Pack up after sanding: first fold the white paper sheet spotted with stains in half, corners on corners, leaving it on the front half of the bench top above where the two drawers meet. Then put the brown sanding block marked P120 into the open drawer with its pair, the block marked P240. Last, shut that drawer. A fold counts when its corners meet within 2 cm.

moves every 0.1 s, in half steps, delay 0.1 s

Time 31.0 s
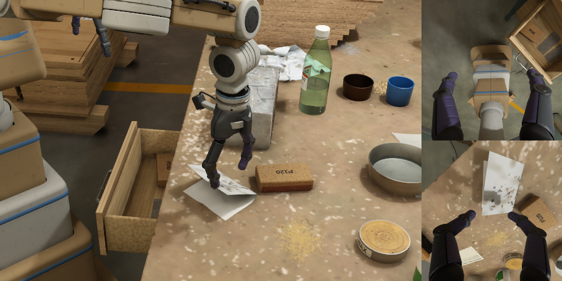C534 R512676480499600499562501578060t500462646i500538647e476579450 L431662589500600500562500422126t500575646i500426647e402577630

R506508531500430500500
R504510530502430501500
R502512529503430499500
R503514527501430498500
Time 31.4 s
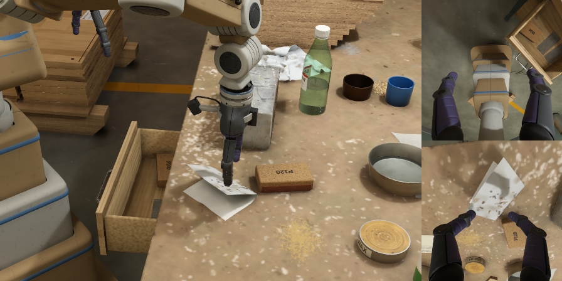C534 R514678487499600499517501599060t500462646i500538647e481575458 L431662589500600500562500422126t500575646i500426647e402577630

R504518525501430498500
R504520525500432500500
R502522522500432500500
R501522519500432500500
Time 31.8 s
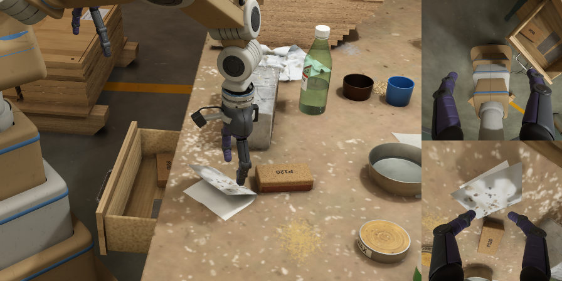C534 R515683492500600499466501594060t500462646i500538647e485574466 L431662589500600500562500422126t500575646i500426647e402577630

R502520517503436499500
R500512512503460499500
hold
hold
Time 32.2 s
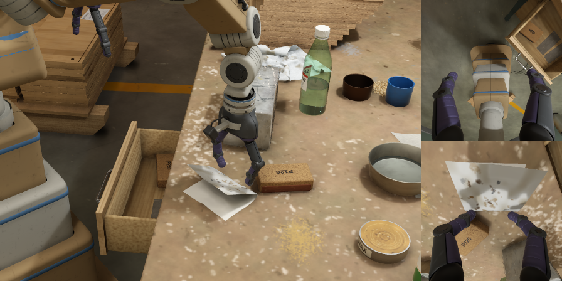C534 R516687496500600500430500572060t500462646i500538647e488575472 L431662589500600500562500422126t500575646i500426647e402577630

hold
R498512499
R498528499
R497530498
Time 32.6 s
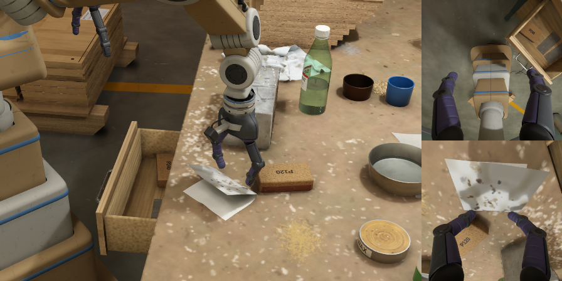C534 R516688496500600500430500571060t500462646i500538647e488575472 L431662589500600500562500422126t500575646i500426647e402577630

R496522500
R497510498
hold
R498496499
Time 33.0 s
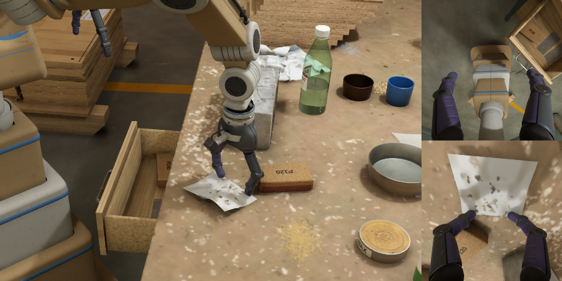C534 R516694496500600500430500572060t500462646i500538646e490579473 L431662589500600500562500422126t500575646i500426647e402577630

R498488499
R497474501
R496464500
R496472500
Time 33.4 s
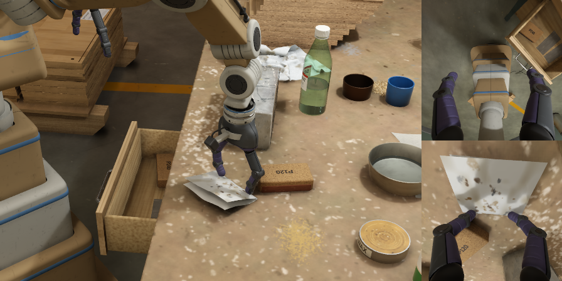C534 R516692496500600500430500572060t500462646i500539647e489577473 L432662589500600500562500422126t500575646i500426647e402577630

hold
hold
hold
Rt500504500i500496500
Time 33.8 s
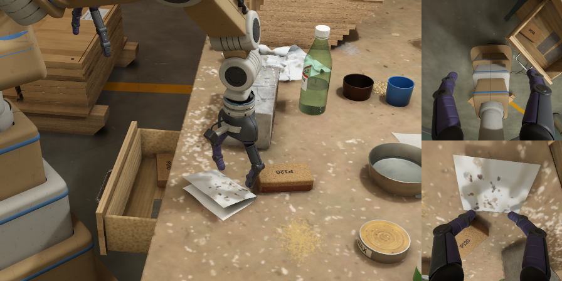C534 R516689496500600500430500572060t500462646i500538647e488575472 L431662589500600500562500422126t500575646i500426647e402577630

Rt500512500i500488500
Rt500512500i500488500
Rt500512500i500488500
Rt500502499i500497499
